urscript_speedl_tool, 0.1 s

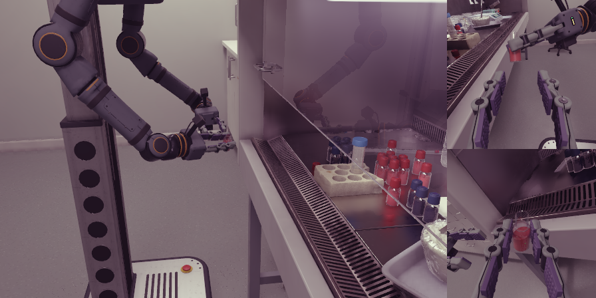R 2 385 1044, 80 15 58, 45 49 -74, 24. L -36 394 1160, 23 12 -97, -97 6 -23, 46. Camera 1249, -1 37 93, 100 2 0

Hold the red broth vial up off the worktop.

speedl(in_tool([-0.018, -0.052, -0.008, 0.04, 0.14, -0.09]), a=5) # right
rq_move(222) # right
speedl(in_tool([0.000, 0.000, 0.000, 0.00, 0.00, 0.00]), a=5) # left
rq_move(144) # left
